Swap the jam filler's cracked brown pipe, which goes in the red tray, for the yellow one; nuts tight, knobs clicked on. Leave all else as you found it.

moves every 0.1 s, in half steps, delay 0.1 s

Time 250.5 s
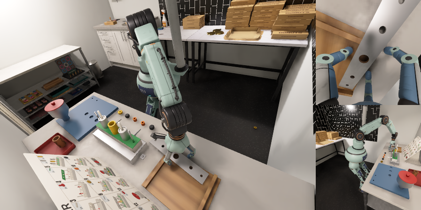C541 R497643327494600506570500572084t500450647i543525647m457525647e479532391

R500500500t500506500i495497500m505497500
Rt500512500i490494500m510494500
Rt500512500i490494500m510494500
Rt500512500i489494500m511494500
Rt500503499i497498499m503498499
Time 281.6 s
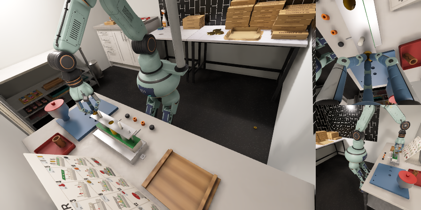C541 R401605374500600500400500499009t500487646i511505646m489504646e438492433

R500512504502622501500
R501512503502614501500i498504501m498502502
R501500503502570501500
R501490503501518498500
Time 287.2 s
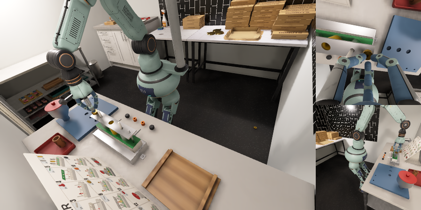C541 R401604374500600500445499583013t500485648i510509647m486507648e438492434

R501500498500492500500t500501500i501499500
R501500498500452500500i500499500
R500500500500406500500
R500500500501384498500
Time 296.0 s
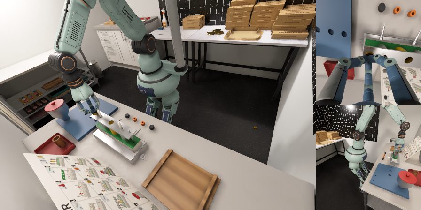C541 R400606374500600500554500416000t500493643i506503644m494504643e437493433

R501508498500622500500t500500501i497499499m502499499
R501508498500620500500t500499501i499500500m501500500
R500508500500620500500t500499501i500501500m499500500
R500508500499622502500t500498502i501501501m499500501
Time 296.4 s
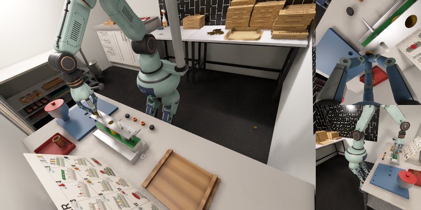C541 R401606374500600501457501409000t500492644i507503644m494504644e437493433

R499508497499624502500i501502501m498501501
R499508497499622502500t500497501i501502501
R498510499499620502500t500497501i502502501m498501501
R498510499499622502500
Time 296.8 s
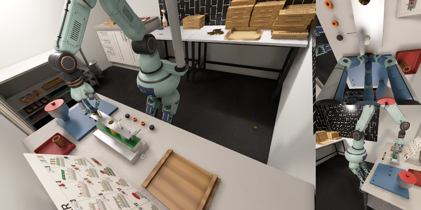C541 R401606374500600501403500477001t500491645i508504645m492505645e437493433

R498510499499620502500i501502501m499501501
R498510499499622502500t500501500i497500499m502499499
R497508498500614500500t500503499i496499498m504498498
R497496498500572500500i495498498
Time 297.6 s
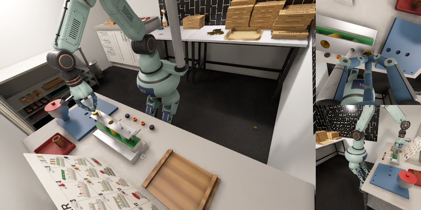C541 R401604374500600500432500574001t500491645i507504645m493504645e438492434

R500502500500382500500m498501501
R500500500500380500500
R500500500500380500500
R500500500500380500500
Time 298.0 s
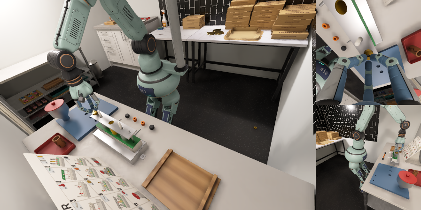C541 R401604374500600500400500496009t500488646i511506646m489506646e438492434

R500500500501380498500
R500500500501378498500
R500502500500382500500
R500500500500382500500
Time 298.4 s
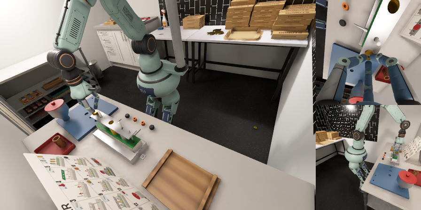C541 R401604374500600500442500418009t500488646i511506646m489506646e438492434

R500500500500380500500
R500500500500380500500
R500500500500380500500
R500500500503378499500
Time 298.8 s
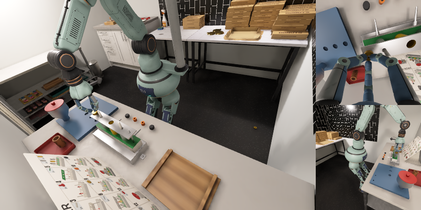C541 R401604374500600500527500404009t500488646i511506646m489506646e438492434

R500500500502382501500
R500500500500380500500
R500500500501380498500
R500500500501378498500
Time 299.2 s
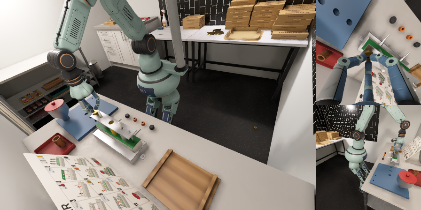C541 R401604374500600500592500461009t500488646i511506646m489506646e438492434

R500500500500380500500
R500500500500382500500
R500502500500388500500
R500514500500432500500
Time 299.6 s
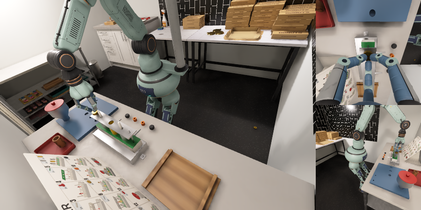C541 R401604374500600500587500549009t500488646i511506646m489506646e438492434

R500524500500484500500
R500518500500546500500
R500512500500594500500t500499501
R500512500500616500500m499500501
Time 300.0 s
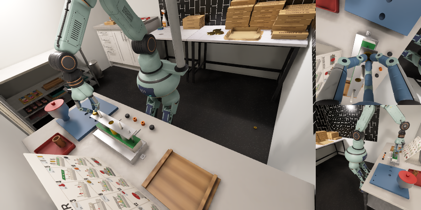C541 R401606374499600500579500561009t500488646i511507646m490507646e438492433

R498512499500620500500
R498512499500624500500t500498501
R498512499500624500500
R498512499500620500500t500497501m498499501
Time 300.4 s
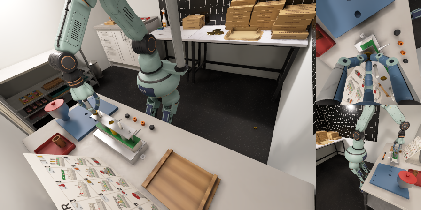C541 R401606374500600500598500479009t500489646i511507646m490507646e438492433

R497512501500620500500i500499501
R496512500500622500500
R496512500502622501500t500497502m497498502
R496512502502624501500t500497502
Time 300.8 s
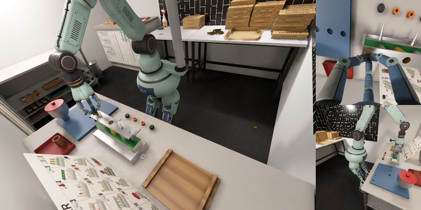C541 R401606374500600500545500411009t500488646i511506646m490507646e438492433

R496512502500620500500
R496514502500624500500i500500501
R496514502502622501500t500496501i500501501m496498501
R498514503502622501500m495499501
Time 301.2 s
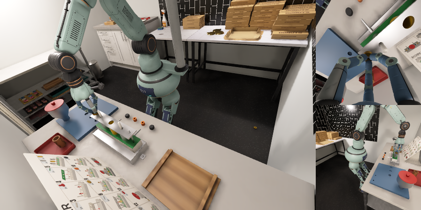C541 R401606374500600500458500409008t500488646i512505647m491507646e437493433

R498514503502622501500
R499514506500622500500t500497502m495500502
R499514506500624500500i499503502
R500514504502624501500
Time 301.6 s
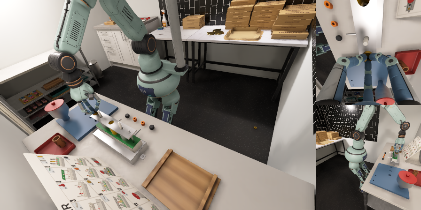C541 R401606374500600499403500476009t500487646i512505646m489505646e437492433

R500514504503622499500m495501502
R500514504501624498500i500504501
R502512504502614501500
R502502504502572501500i500505501m496502501
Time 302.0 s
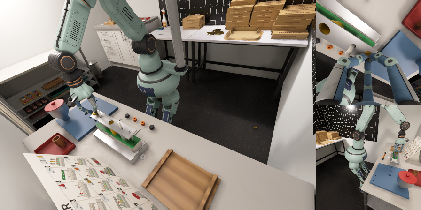C541 R400606374500600499421500562009t500487647i511505647m488505647e437492433

R501490503501526498500m496502501
R500488500m498502501
R500494500500502500500t500501499i501499499m502501499
Rt500502499i501498499m503500499
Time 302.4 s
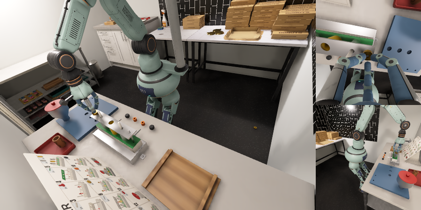C541 R401604374500600500445500583014t500485648i510509648m485507648e438492434

Rt500502499m503499499
R500498500t500495500i505502500m497502500
R500484500t500486500i513507500m488507500
R501464498
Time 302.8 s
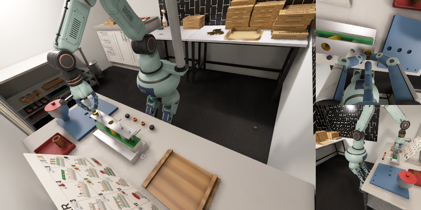C541 R401604374500600500445500584016t500484647i513508647m486507647e438492434

R500438500t500491499
R501420503500494500500
R503434511502468501500
R506462517502438501500
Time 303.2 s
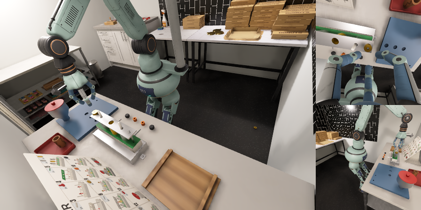C541 R401590375500600500441500581040t500472646i524514647m476513647e441488439

R507484520501416498500
R506492522501406498500
R508496523500404500500
R509498524500402500500
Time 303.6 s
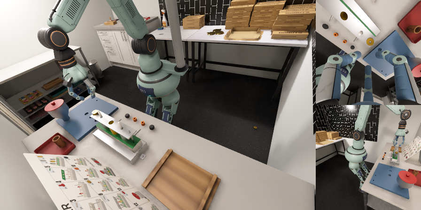C541 R402586379500600500405500530040t500472646i524514647m476514647e444486444

R508498526501400498500
R508498526501402498500
R508498526500400500500
R508496526500402500500
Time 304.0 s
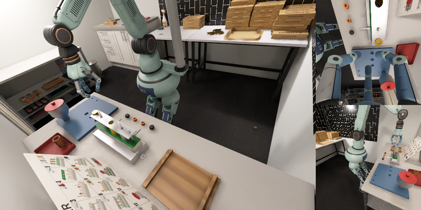C541 R404586385500600500410500457040t500472646i524514647m476514647e447484449

R508496526503402499500
R508498526503400499500
R508498526500400500500
R508496526500404500500
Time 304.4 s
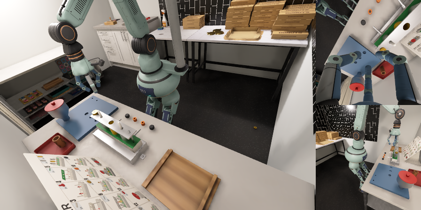C541 R406585391500600500463500407040t500472646i524514647m476514647e449482453

R509496524501408498500
R509498521501418498500
R504500516500438500500
R503500511500458500500
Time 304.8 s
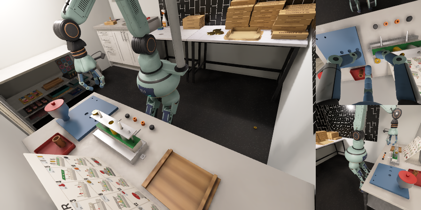C541 R408584396500600500527500404040t500472646i524514647m476514647e452481457

R502500504502478501500
R500500500
hold
hold
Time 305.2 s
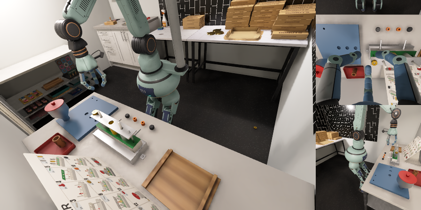C541 R408584397499600500541501409040t500472646i524514647m476514647e453480458

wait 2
B500502502
B499503504
B499505506
B499507508
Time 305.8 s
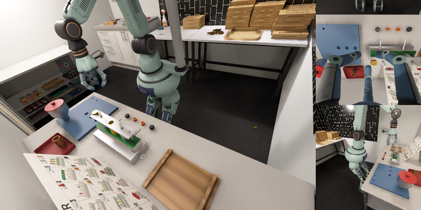C541 R409585396499600500541501409040t500472646i524514647m476514647e453480458

B499509510
B499510512
B498511514
B498513515
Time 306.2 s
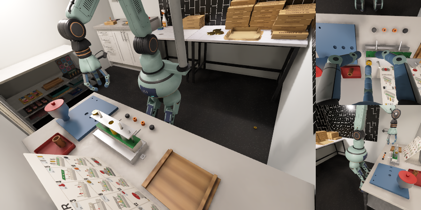C541 R415584393499600500543501410040t500472646i524514647m476514647e457480456

B497515517
B497517519
B497518522
B497519523
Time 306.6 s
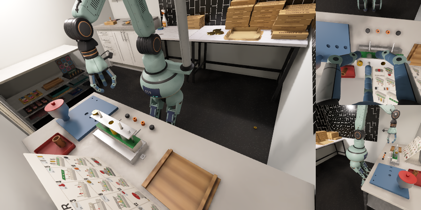C541 R424585388499600500548501412040t500472646i524514647m476514647e463480453

B496521525
B496523527
B496524528
B496525530
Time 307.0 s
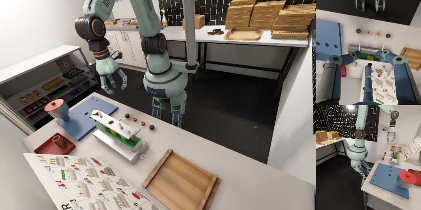C541 R437585382499600500554501416040t500472646i524514647m476514647e473480449

B495527531
B495528533
B495529535
B495530536
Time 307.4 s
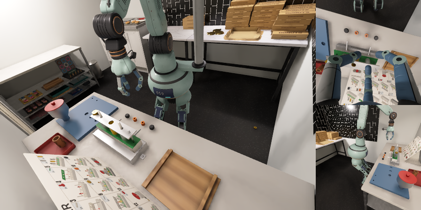C541 R455585375499600500561501421040t500472646i524514647m476514647e486480445

B494532538
B494532538
B494533539
B494534540
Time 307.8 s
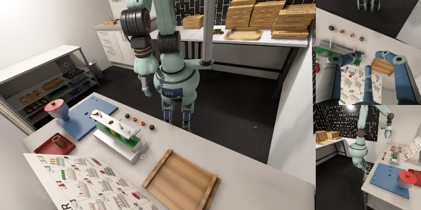C541 R478585369499600500570501428040t500472646i524514647m476514647e501480442

B493536542
B493537543
B493537544
B493537544
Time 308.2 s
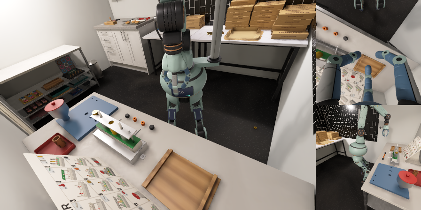C541 R505585366499600500578501437040t500472646i524514647m476514647e518480441

B493538545
B492539546
B492539546
B492539547
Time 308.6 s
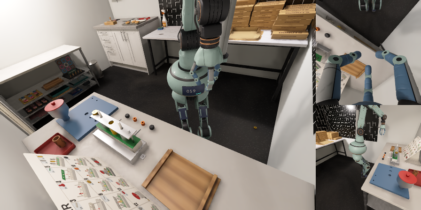C541 R538585366499600500587501450040t500472646i524514647m476514647e537480442

B493540548
B493540548
B492541548
B492541548
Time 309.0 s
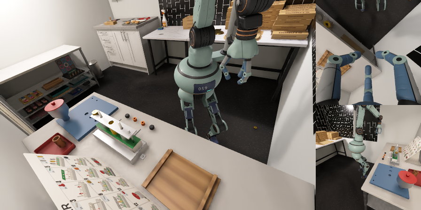C541 R564584371499600500592501461040t500472646i524514647m476514647e556480446

B492540548
B492540548
B492540548
B492541548
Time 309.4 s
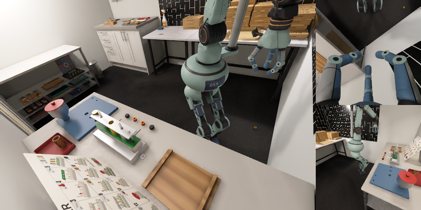C541 R598585381499600500597501477040t500472646i524514647m476514647e575480454

B493540547
B493539546
R497500498501500498500 B492540547
B492540547
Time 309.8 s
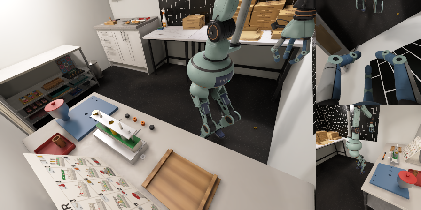C541 R625585394499600500600501492040t500472646i524514647m476514647e593480463

B493539546
B493538545
B493537544
B493537544
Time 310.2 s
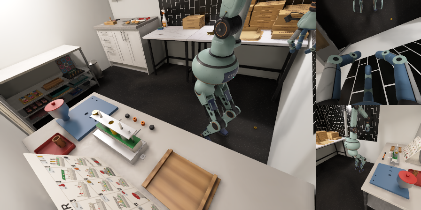C541 R650584411500600500600500506040t500472646i524514647m476514647e608480474

B493536543
B493535542
B493534541
B494534540
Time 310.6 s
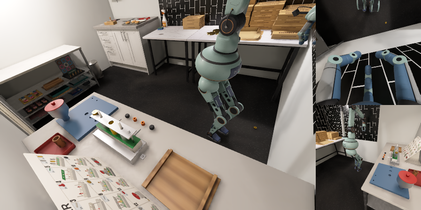C541 R671584430500600500598500519040t500472646i524514647m476514647e621480487

B495532538
R500500500 B494532537
B494530535
B495529535
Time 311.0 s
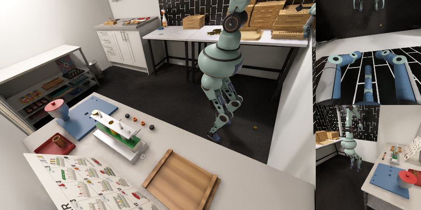C541 R687585449500600500595500530040t500472646i524514647m476514647e631480500

B495528534
B495526531
B496525530
B496524528
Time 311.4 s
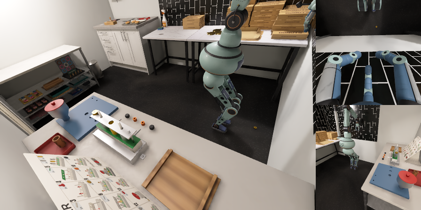C541 R700584467500600500592500540040t500472646i524514647m476514647e638480512

B496522526
B497521524
B497520523
B497518521
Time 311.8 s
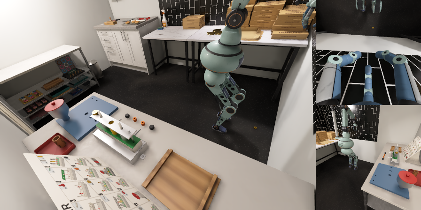C541 R708584482500600500588500547040t500472646i524514647m476514647e643480522

B497516519
B497514517
B498513516
B498511514
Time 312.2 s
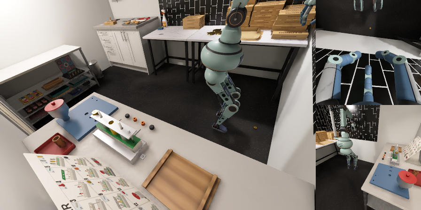C541 R713584494500600500585500552040t500472646i524514647m476514647e647480529

B499510512
B499508509
B499507507
B499505505
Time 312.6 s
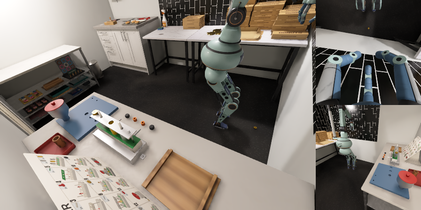C541 R716584501500600500583500555040t500472646i524514647m476514647e648480534

B500503504
hold
hold
hold
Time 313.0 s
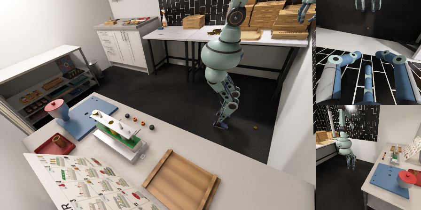C541 R717584503500600500583500556040t500472646i524514647m476514647e649480536

hold
hold
hold
R500502500
R499512502e500510500
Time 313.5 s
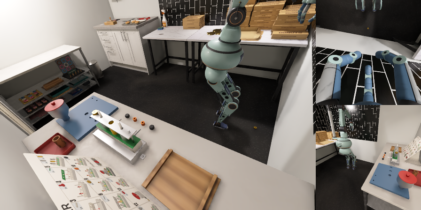C541 R717584503500600500583500556040t500472646i524514647m476514647e649480535

R497524501e500526500
R497534501e497540501
R498544499500500500500e500546500
R500550500e504546498
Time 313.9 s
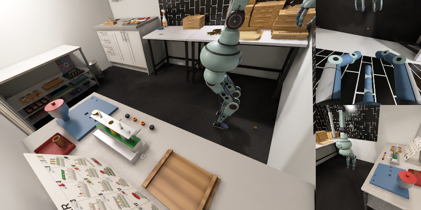C541 R717591503500600500583500556040t500472646i524514647m476514647e649485535

R503548499e503544499
R503538499e500540500
R500538500e500538500
R500538500e500538500
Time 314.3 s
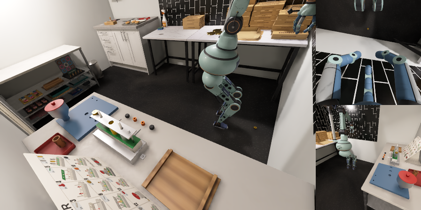C541 R717601503499600500583500556040t500472646i524514647m476514647e649495535

R500538500e500538500
R500540500e500538500
R500540500e500538500
R500540500e500540500
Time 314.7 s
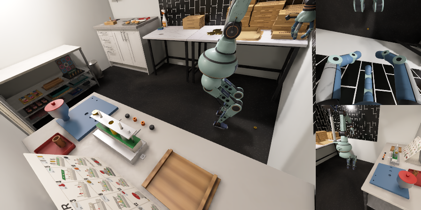C541 R717610503500600500583500556040t500472646i524514647m476514647e650503535

R501540498e500540500
R503540499e500540500
R502540501e500540500
R500538500e499540502
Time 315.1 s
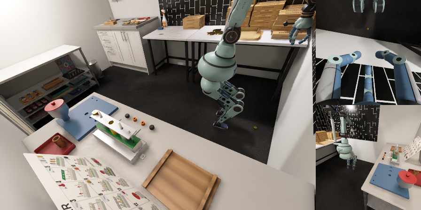C541 R718619503500600500583500556040t500472646i524514647m476514647e650512535

R500532500e495540501
R500520500e493532505
R500508500
hold
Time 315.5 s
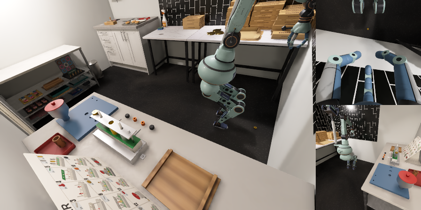C541 R717624503500600500583500556040t500472646i524514647m476514647e649521535

R500502500
hold
hold
hold
R500510500e500510500
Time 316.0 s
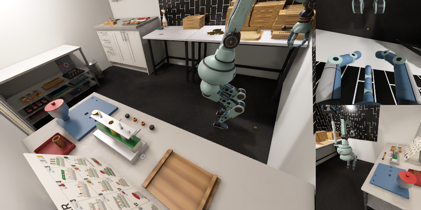C541 R717624503500600500583500556040t500472646i524514647m476514647e649521535

R500526500e500526500
R501542498e503540499
R501550498e504544498
R503552499e504544498
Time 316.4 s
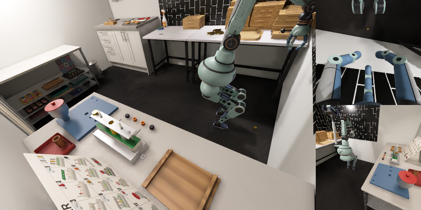C541 R717630503499600500583500556040t500472646i524514647m476514647e649526535

R502546501e503544499
R500538500e497542501
R498536499e496540502
R500538500e497538501
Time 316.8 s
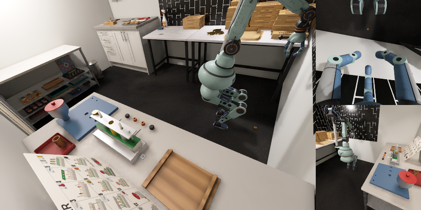C541 R718640503500600500583500556040t500472646i524514647m476514647e650535535

R499534502e497536501
R499526502e494532503
R497512501
hold
